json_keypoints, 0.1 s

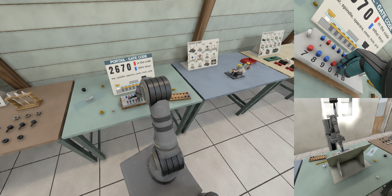R 545 -107 51, 2 0 -100, 93 -37 2, 5, tips 13 30 105, 21 47 106, 6 49 106. Base. Camera 9 120 688, 59 -33 -74, -49 -87 0
{"arm": {"points": [542.3, -107.3, 170.6, 533.4, -102.3, 50.4, 557.0, -111.8, 50.9], "thumb": [13.0, 29.6, 104.6], "index": [20.6, 46.5, 105.8], "middle": [5.5, 48.8, 105.8]}, "base": [0.0, 0.0, 0.000]}

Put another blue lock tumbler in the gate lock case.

{"arm": {"points": [542.2, -107.8, 171.2, 532.2, -102.5, 50.9, 558.0, -112.8, 51.5], "thumb": [12.9, 29.0, 104.4], "index": [20.4, 47.2, 105.5], "middle": [5.5, 50.1, 105.6]}}
